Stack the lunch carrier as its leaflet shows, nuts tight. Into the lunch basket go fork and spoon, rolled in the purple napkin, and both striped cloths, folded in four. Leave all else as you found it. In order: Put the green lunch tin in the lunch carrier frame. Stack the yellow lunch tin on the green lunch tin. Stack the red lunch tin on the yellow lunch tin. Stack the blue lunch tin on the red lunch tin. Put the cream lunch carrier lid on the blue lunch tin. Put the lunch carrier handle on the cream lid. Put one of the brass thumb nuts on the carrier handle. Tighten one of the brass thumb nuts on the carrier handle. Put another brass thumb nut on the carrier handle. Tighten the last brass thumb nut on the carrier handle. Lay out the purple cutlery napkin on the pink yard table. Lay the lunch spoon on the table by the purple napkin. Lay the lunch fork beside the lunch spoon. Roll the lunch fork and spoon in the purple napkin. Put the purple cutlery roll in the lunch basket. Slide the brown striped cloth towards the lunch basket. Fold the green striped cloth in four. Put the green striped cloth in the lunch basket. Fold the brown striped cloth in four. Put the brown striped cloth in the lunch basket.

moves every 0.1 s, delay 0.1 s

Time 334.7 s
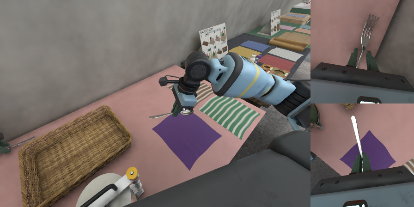C546 R519598331479598497486500599006e604558311 L326639313488598514436481574025e373557245 E482546

hold
L500500500
hold
hold
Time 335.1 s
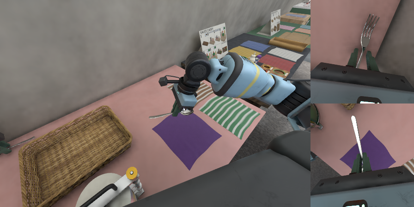C546 R519598331479598497486500599006e604558311 L326640313488598514436481574025e374558246 E482546

hold
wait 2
L500500500501500500493
hold
L500500500500500500493
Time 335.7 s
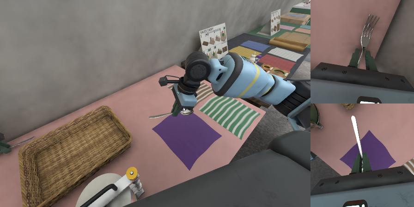C546 R519598331479598497486500599006e604558311 L326640313488598515436481574018e373558245 E482546

hold
hold
hold
L500500500500500500495
L500501500
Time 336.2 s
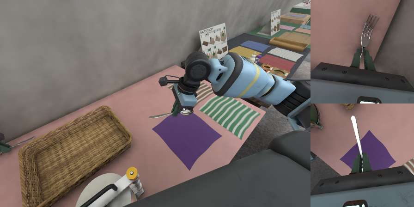C546 R519598331479598497486500599006e604558311 L326640313488598515436481574013e373558245 E482546

L500501500500500500497
hold
hold
L500501500500500500504
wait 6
L501493499
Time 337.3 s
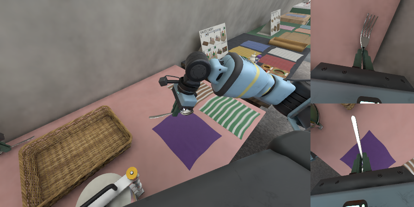C546 R519598331479598497486500599006e604558311 L326640313488598515436481574006e373558245 E482546

L503484498
L504474497
L508468496
L513464496
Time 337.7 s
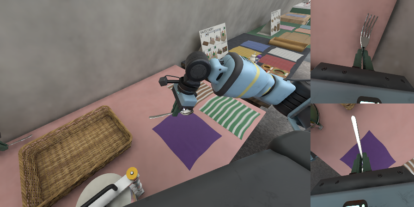C546 R519598331479598497486500599006e604558311 L327633313487598515436480574006e370552241 E482546

L518463496
L521465496
L523467496
L527470499500502499500
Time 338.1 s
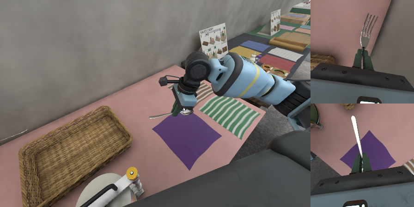C546 R519598331479598497486500599006e604558311 L334618311487598515436480574006e365541232 E482546

L531474503500504499500
L535480506499507500500e501485498
L538484509499509500500
L539486511500509500500
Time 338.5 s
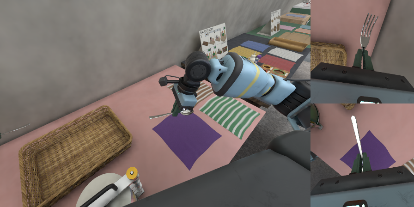C546 R519598331479598497486500599006e604558311 L348606312488598515440481578006e364535228 E482546

L539487511500509500500
L539486510500509500500
L539486510500509499500
L539487511500509499500
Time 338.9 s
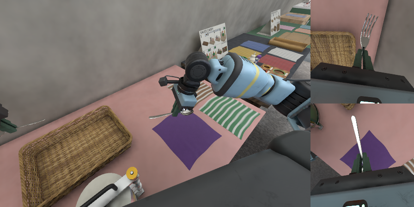C546 R519598331479598497486500599006e604559311 L365600316490598517452481586006e365531231 E482546

L539487510500509500500e507490513
L540487510500510500500e509488516
L539486510500509500500
L539486511500509500500
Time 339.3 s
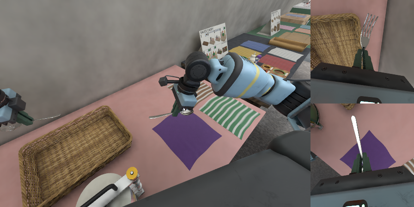C546 R519598331479598497486500599006e604558311 L383594320493598518465481592006e368527236 E482546

L538487510500509500500
L534488509500508500500
L529490507500507500500
L522493506500505499500
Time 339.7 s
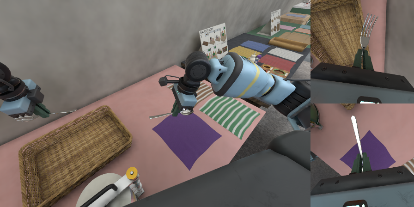C546 R519598331479598497486500599006e604558311 L399588324495598519477481595006e373524243 E482546

L515495504500503499500
L508498502500502500500
hold
hold
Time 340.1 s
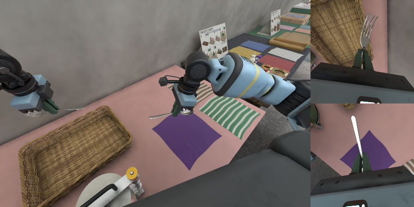C546 R519598331479598497486500599006e604558311 L406586326497598519482481597006e375523246 E482546

hold
hold
B500498501
B499495503
B499493505
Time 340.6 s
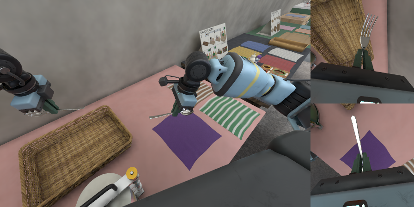C546 R519598331479598497486500599006e604558311 L406586326497598519483481597006e375523246 E482546

L501499500 B498491506
B498488507
B498486509
B497484510
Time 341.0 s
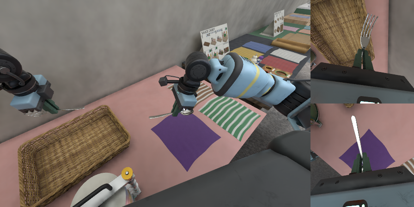C546 R519598331479598497486500599006e603558311 L406586326497598519483481597006e375523247 E482546

B497482511
B496480513
B496478515
B496476515
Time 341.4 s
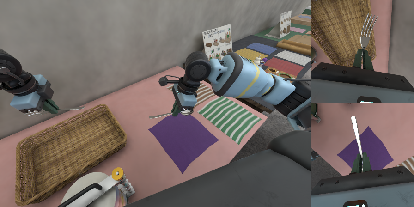C546 R519598331479598497486500599006e603558310 L406586326497598519483481597006e374523247 E482546

B496474516
B495472518
B495470519
B495469519
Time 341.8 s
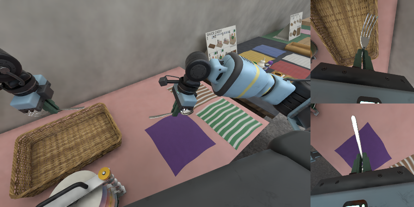C546 R519598331479598497486500599006e603558310 L406586326497598519483481597006e374523247 E482546

B495468520
B495467522
B495465523
B494464523
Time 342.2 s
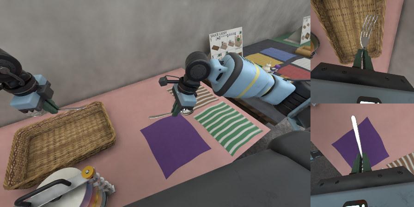C546 R519598331479598497486500599006e603558310 L406586326497598519483481597006e373523247 E482546

B494463523
B494462524
B494462525
B494461525
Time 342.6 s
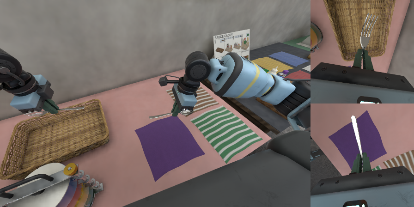C546 R519598331479598497486500599006e602558310 L406586326497598519483481597006e373523247 E482546

B494461525
B493460525
B493460525
B494460525
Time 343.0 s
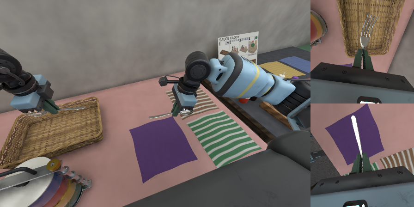C546 R519598331479598497486500599006e602558310 L406586326497598519483481597006e373523247 E482546

B494460526
B494461525
B494461525
B494461524
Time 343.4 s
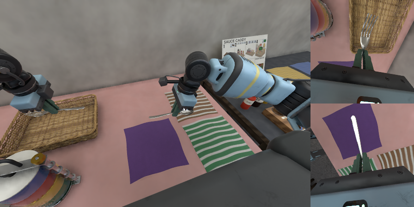C546 R519598331479598497486500599006e602558310 L406586326497598519483481597006e373523247 E482546

B494462524
B494463524
B494464523
B494465522
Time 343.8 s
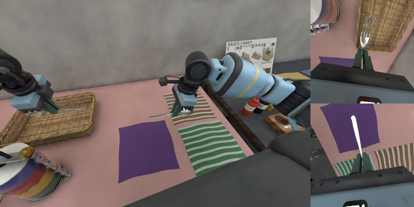C546 R519598331479598497486500599006e602558310 L406586326497598519483481597006e373523247 E482546

B494467521
B495468521
B495469520
B495470519
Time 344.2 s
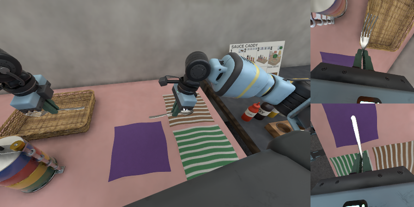C546 R519598331479598497486500599006e603558310 L406586326497598519483481597006e373523247 E482546

B495472517
B496474516
B496476515
B496478515
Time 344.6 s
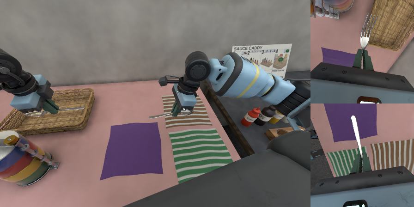C546 R519598331479598497486500599006e603558311 L406586326497598519483481597006e374523247 E482546

B497480513
B497482512
B497484510
B498486509
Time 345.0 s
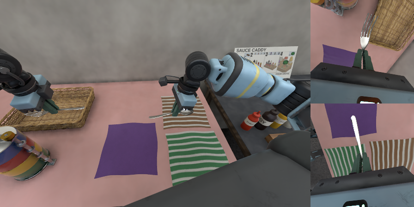C546 R519598331479598497486500599006e603558311 L406586326497598519483481597006e374523246 E482546

B498488507
B498491506
B499493504
B499495503
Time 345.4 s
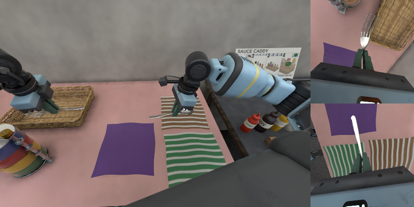C546 R519598331479598497486500599006e603558311 L406586326497598519483481597006e374523246 E482546

hold
hold
hold
hold
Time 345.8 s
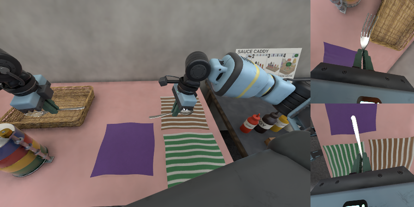C546 R519598331479598497486500599006e604558311 L406586326497598519483481597006e375523246 E482546

hold
hold
E510508
E533526
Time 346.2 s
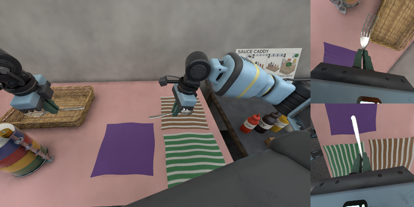C546 R519598331479598497486500599006e604558311 L406586327497598519483481597006e375523246 E482546

E558545
E570554
E559546
hold
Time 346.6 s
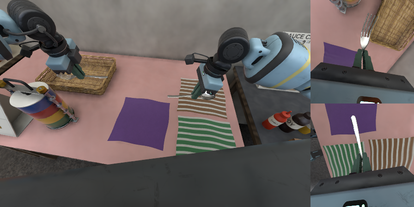C556 R542595327479598502509500600006e620555288 L431583348501598519505481598006e382519277 E495556

hold
hold
hold
hold
hold
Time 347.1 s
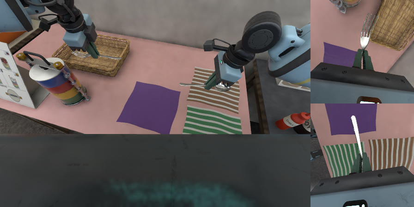C560 R550594324479598503517500598006e624554278 L441581355503598519514481597006e386518288 E500560

hold
R493503499
R486507498500501500500
R478511497500502500500
R473513496500502500500
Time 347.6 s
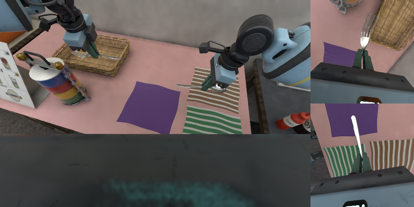C560 R546596324479598504519500598006e622555280 L441581355503598519514481597006e386518288 E500560

R469515495500503500500
R467516495500503500500
R466517496500503500500
R465517496500503500500
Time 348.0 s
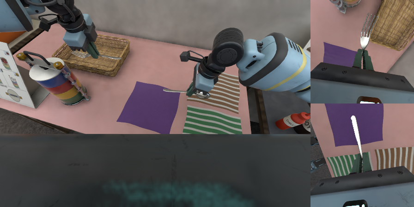C560 R532603322480598504522500597006e614560286 L441581355503598519514481597006e386518288 E500560

R466517495500502500500
R466517495500502500500
R466516496501503500500e473509512
R466517495501503500500
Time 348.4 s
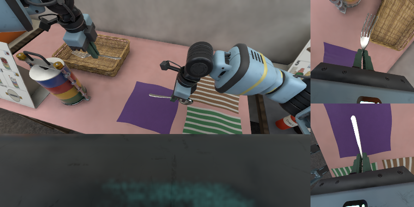C560 R517610320480598505526500597006e602566292 L441581355503598519514481597006e386518288 E500560

R467517495500503500500
R469519496500503501500
R472524496
R476527496
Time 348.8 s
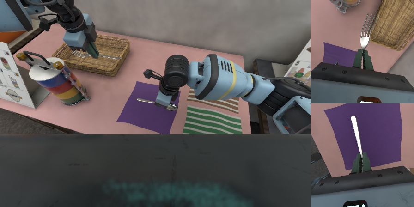C560 R503619318480598506530500595006e590571296 L441581355503598519514481597006e387518288 E500560

R482526497500500500500
R486523498
R490518499
R493513499
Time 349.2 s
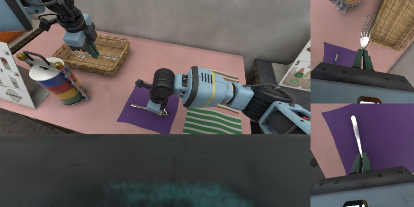C560 R495630316480598506530500595006e582577295 L441581355503598519514481597006e386518288 E500560

R496507499
hold
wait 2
R501502500
R500504500
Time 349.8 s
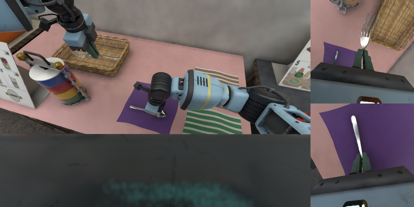C560 R493632316480598507530500595006e580579295 L441581355503598519514481597006e386518288 E500560

R500506500
R500506500
R500505500
R500505500
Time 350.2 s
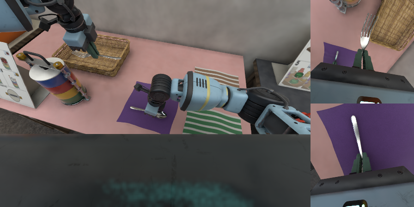C560 R494635316480598507530500595006e580580294 L441581355503598519514481597006e386518288 E500560

R500504500
hold
R500500500
hold
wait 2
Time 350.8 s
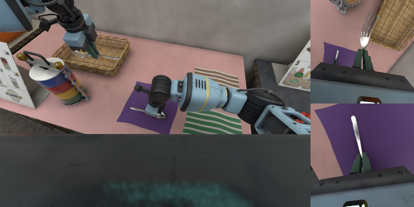C560 R493636316480598507530500595006e580580294 L441581355503598519514481597006e386518288 E500560

hold
hold
R500500500500500500511
hold
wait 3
